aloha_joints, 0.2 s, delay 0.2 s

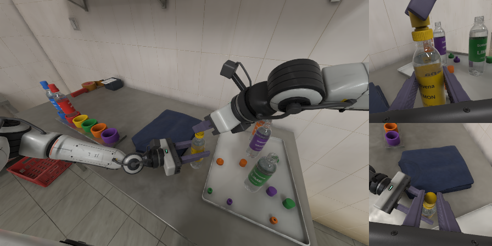R joints 118 31 -106 117 -94 44 40, 463 41 231, 39 53 -76, 80 -60 -1, 26. L joints 76 54 -116 120 -67 -25 -45, 475 23 109, 57 -81 -17, -82 -57 0, 50. Torso joints 346. Base. Head 14 40. Camera 153 20 505, 74 18 -64, 24 -97 0
[1.329, 0.940, -2.016, 2.086, -1.167, -0.434, -0.780, 0.39, 2.062, 0.542, -1.846, 2.041, -1.635, 0.772, 0.697, 0.20, 0.346, 0.000, 0.000, 0.000, 0.239, 0.700]

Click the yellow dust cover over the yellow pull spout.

[1.331, 0.940, -2.017, 2.087, -1.164, -0.432, -0.781, 0.36, 2.057, 0.542, -1.850, 2.044, -1.646, 0.768, 0.703, 0.12, 0.346, 0.000, 0.000, 0.000, 0.242, 0.700]
